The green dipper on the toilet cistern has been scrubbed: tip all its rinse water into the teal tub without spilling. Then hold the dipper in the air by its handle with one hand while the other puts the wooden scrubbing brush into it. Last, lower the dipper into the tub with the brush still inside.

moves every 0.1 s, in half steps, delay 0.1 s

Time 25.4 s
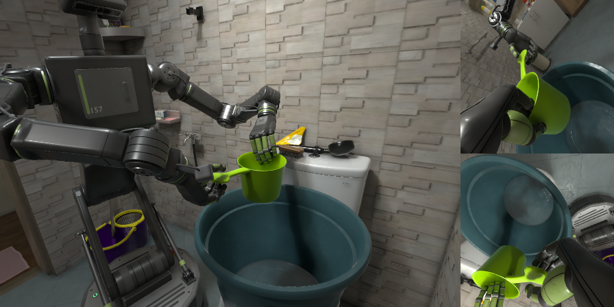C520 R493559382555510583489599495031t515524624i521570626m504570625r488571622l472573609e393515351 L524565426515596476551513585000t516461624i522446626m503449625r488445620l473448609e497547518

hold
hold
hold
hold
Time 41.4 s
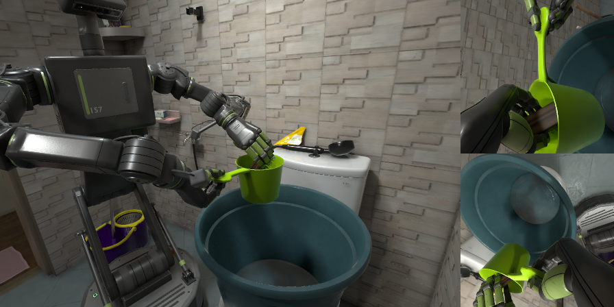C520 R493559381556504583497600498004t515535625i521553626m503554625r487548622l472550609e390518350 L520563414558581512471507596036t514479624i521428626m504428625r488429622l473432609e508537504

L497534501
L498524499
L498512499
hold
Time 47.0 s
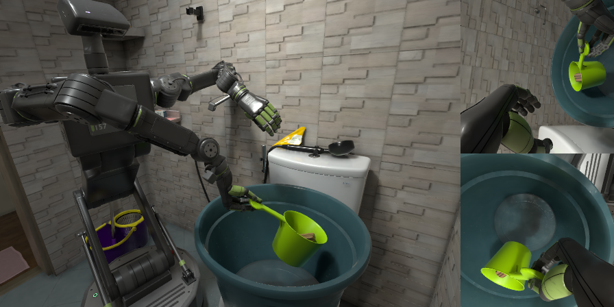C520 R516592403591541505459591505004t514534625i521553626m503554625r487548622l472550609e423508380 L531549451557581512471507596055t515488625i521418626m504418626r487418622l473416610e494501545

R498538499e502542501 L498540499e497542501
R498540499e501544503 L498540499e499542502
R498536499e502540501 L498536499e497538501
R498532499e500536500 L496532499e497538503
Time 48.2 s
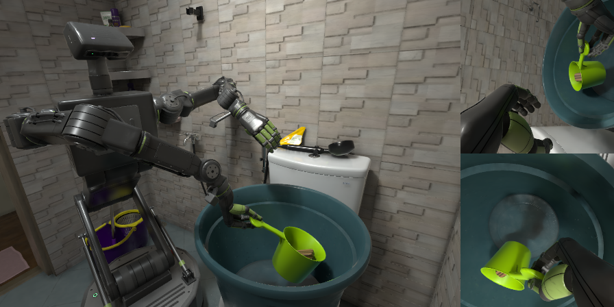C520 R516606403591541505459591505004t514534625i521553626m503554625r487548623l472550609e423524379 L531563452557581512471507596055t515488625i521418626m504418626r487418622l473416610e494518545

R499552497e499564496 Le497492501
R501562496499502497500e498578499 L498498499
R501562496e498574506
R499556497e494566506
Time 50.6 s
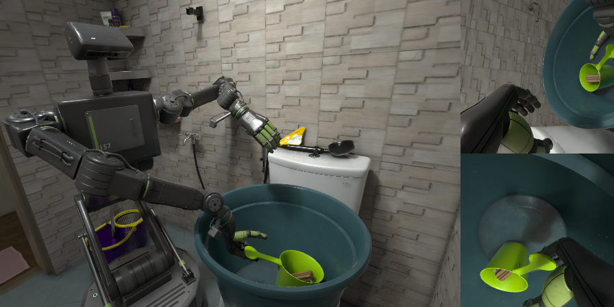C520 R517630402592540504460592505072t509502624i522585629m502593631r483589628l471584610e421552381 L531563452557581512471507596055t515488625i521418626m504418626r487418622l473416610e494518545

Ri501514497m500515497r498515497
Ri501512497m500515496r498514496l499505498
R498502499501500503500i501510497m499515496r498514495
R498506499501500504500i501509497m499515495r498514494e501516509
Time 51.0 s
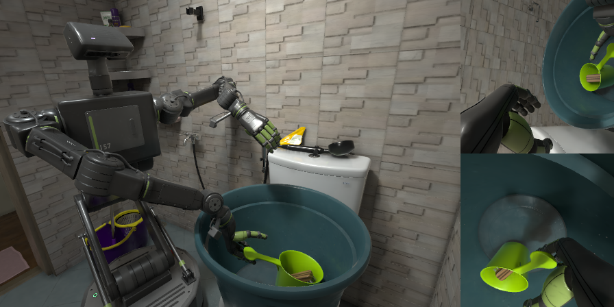C520 R517630402592540504460591505088t509503624i523599627m502612628r481608624l471590609e421552381 L531563452557581512471507596055t515488625i521418626m504418626r487418622l473416610e494518545

R499508502500500506500i501509497m499514494r498514493l499505498e500520513
R499508502500500506500i501509497m500514493r498513492e502518513
R500508500500500506500i501509496m500514492r498513491l499505498e501518515
R500506500501502504500i501510495m500513491r498512491l499505498e501516515
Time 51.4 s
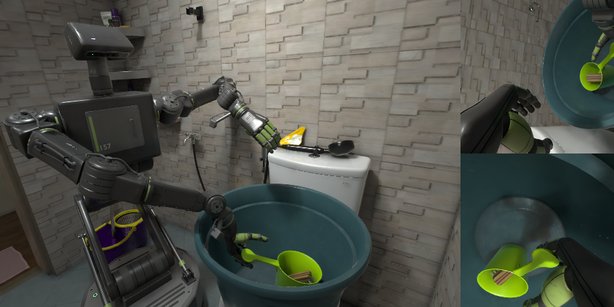C520 R517633402589545504455589506096t509503624i524608623m501630620r478625615l471593608e421555382 L531563452557581512471506596055t515488625i521418626m504418626r487418622l473416610e494518545

R498506499501502504500i501509496m500513491r499512490e502516513
R498508499500500506500m500512490r499510490l499505498e501516515
R498510499500500506500i501508495m500510491r499507493l499505498e505516518
R500508500501500504500i500509495m500508492l499504498e504514520
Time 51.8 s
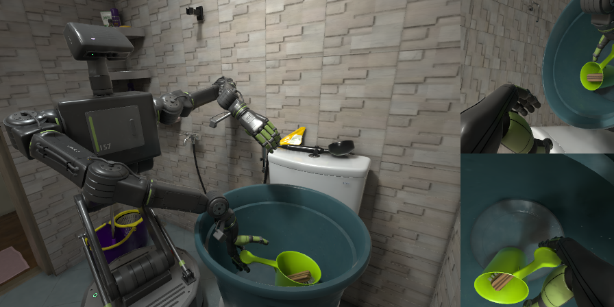C520 R517635402587549504451587506096t509502624i525617619m501648607r476641602l469599605e421559386 L531563452557581512471506596055t515488625i521418626m504418626r487418622l473416610e494518545

R500508500500500506500i500508495l499504498e503512522
R499508502500500506500t500497500l499504498e505512523
R498508499500500506500t499494499i500507495l499504497e505512523
R498504499501500504500t499491499i500506496l499504497e504510520
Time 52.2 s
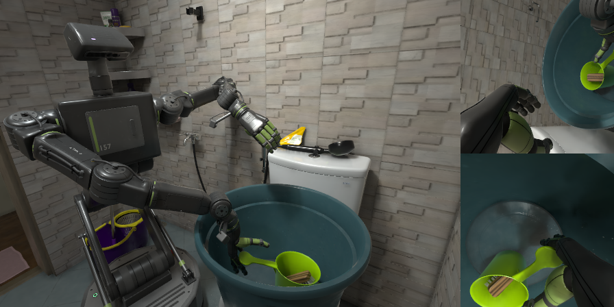C520 R517637402585553504447585506096t509501624i525622616m501653602r476642601l468603603e421562389 L531563452557581512471506596055t515488625i521418626m504418626r487418622l473416610e494518545

R494486500t500492499i501505496l499504497e497502495
R489468501i501505496e490496473
R488456498t500499500i501507495e488494467
R485448499t499501500l499504497e487492464
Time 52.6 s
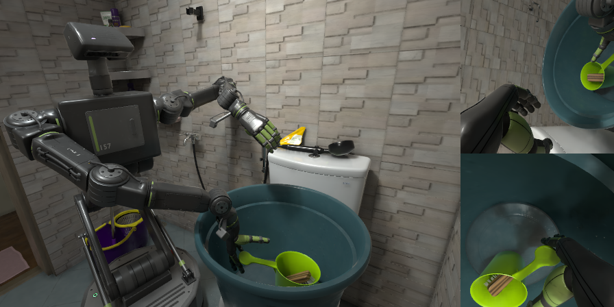C520 R516634403584554504446584507096t508492623i526626613m501653602r476642601l468604603e420562388 L531563452557581512471507596055t515488625i521418626m504418626r487418622l473416610e494518545

R485434499t499502500i501507494e487484462
R485422499i501507493l499504497e489476463
R484412499t500502500i500505495m501500500r503501499
R480408502i500505496m502500500r504503497l499504497
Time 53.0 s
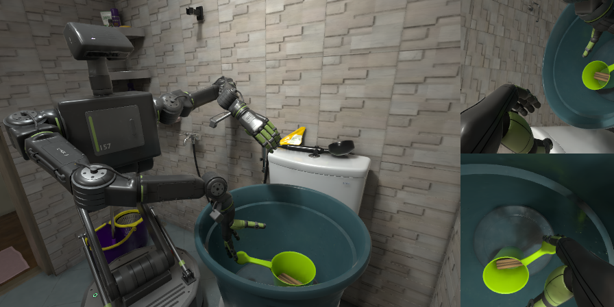C520 R512617403584554504446584507096t507494623i526633608m501653602r476642601l468605602e416557376 L531563452557581512471507596055t515488625i521418626m504418626r487418622l473416610e494518545

R474404502t501500500i500505496m502500500r505504495
R467406504t500499500m502500500
R459406503t500498500i500504495r502504495l498504497e483444461
R454410506t500499500i500504495
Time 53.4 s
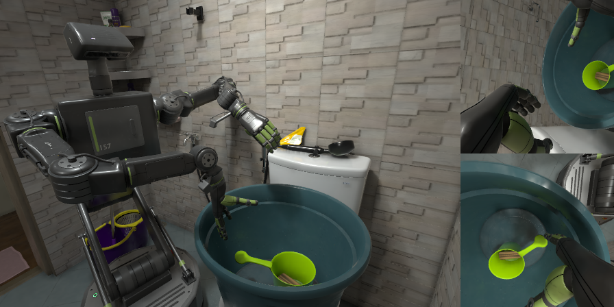C520 R506599403584554504446584507096t508494623i526637605m504653602r481644599l468605602e414549370 L531563452557581512471507596055t515488625i521418626m504418626r487418622l473416610e494518545

R454416504t500501500r500504495
R461426504i500504495r500502497l499504497
R469444505
R478462503t501500500i501504495l499504497
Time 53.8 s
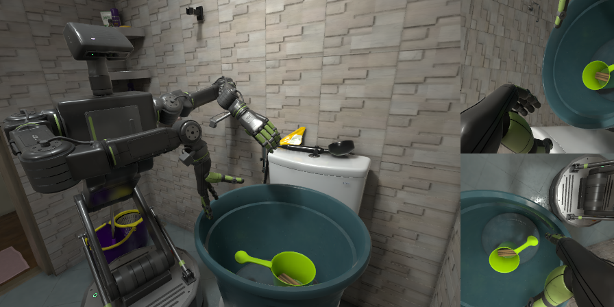C520 R497582404584554504446584507096t508494623i526638603m504653602r482647596l467606601e410538362 L531563452557581512471507596055t515488625i521418626m504418626r487418622l473416610e494518545

R489480501t500499500i501504495r500502497l499504497
Ri501504495r500503496l499504497
R498498499i500504495l499504497
Rt500501500i500504495l499504497
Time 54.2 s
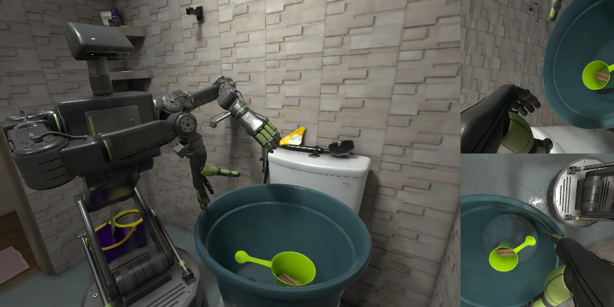C520 R495578404584554504446584507096t508493623i527640602m504653602r482646596l467608600e408536361 L531563452557581512471507596055t515488625i521418626m504418626r487418622l473416610e494518545

Ri500504495r500501498l499504497
Ri501504495l499504497
Ri501504495l499504497
Rt500499500i501504495r500503496l499504497
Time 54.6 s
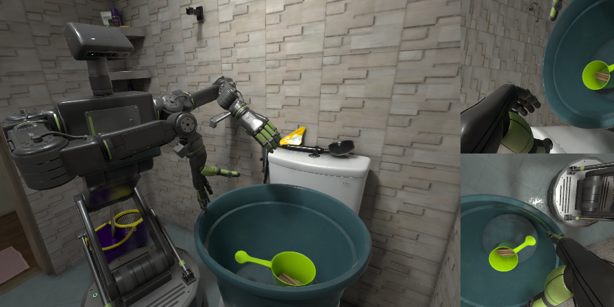C520 R495578404584554504446584507096t508494623i527641600m504653602r482645597l466611598e408536361 L531563452557581512471507596055t515488625i521418626m504418626r487418622l473416610e494518545

Ri500504495l499504497
Ri500504495l499504497
Rt500501500i500504495r500501498l499504497
Rl499503496
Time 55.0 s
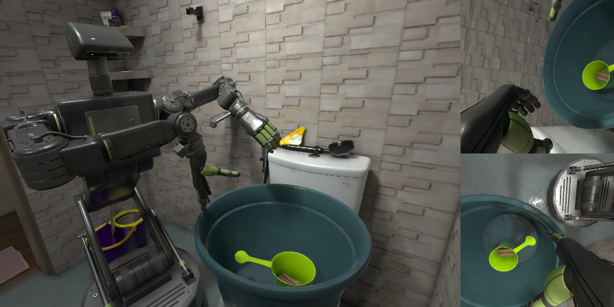C520 R495578404584554504446584507096t508493623i527644596m504653602r482647595l465616594e408536361 L531563452557581512471507596055t515488625i521418626m504418626r487418622l473416610e494518545

Ri500501499l499503496
Rt500499500r499503496
Rt500499500
Rl498503496
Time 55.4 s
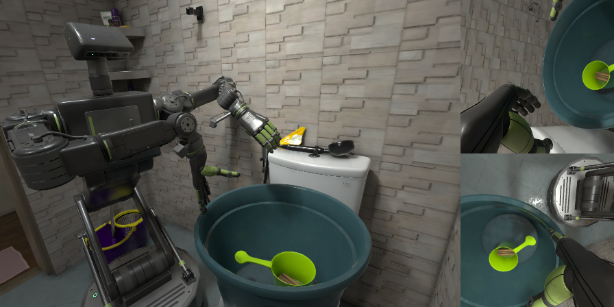C520 R495578404584554504446584507096t508494623i527646594m504653602r482646596l464617593e408536361 L531563452557581512471507596055t515488625i521418626m504418626r487418622l473416610e494518545

Rt500501500r500501499
hold
Rl499504496
Rt500499500
Rt500499500
Rl499503496
Rt500501500l499503496
Rl499503496
hold
Rt500499500l499503496
Rt500499500l499503496
Rl499503496
hold
Rt500501500
Rl500499500
Rl500499501
Rt500499500l500498502
Rt500499500
done
